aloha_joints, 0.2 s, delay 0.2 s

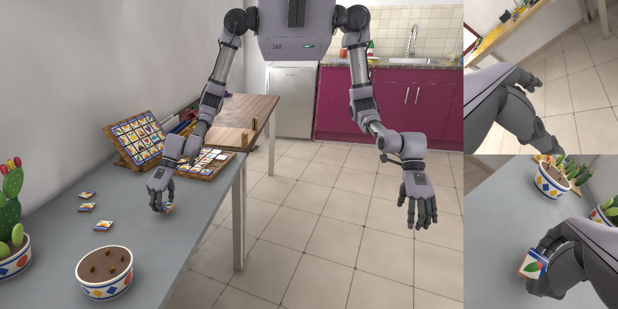R joints -1 20 79 4 -44 26, 460 -454 38, 0 0 -100, 93 -37 0, 43, tips 15 17 124, 23 76 125, 5 75 125, -11 40 63, -27 38 57. L joints 6 11 86 12 -55 -1, 518 347 84, 0 0 -100, -100 0 0, 96, tips 15 12 123, 26 -105 124, 5 -106 125, -16 -106 122, -40 -102 103. Torso joints 570. Base. Camera 1403 -101 676, -90 -10 -41, -10 99 -2
[0.102, 0.192, 1.499, 0.201, -0.955, -0.015, 1.00, 0.015, 0.012, 0.123, 0.026, -0.105, 0.124, 0.005, -0.106, 0.125, -0.016, -0.106, 0.122, -0.040, -0.102, 0.103, -0.021, 0.342, 1.373, 0.074, -0.763, 0.457, 0.45, 0.015, 0.017, 0.124, 0.023, 0.076, 0.125, 0.005, 0.075, 0.125, -0.011, 0.040, 0.063, -0.027, 0.038, 0.057, 0.570, 0.000, 0.000, 0.000]

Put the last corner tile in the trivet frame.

[0.101, 0.193, 1.499, 0.201, -0.955, -0.015, 1.00, 0.015, 0.012, 0.123, 0.026, -0.105, 0.124, 0.005, -0.106, 0.125, -0.016, -0.106, 0.122, -0.040, -0.102, 0.103, -0.265, 0.517, 1.713, 0.421, -0.787, 0.127, 0.30, 0.016, 0.032, 0.122, 0.022, 0.068, 0.124, 0.005, 0.067, 0.123, -0.011, 0.040, 0.059, -0.027, 0.038, 0.055, 0.570, 0.000, 0.000, 0.000]
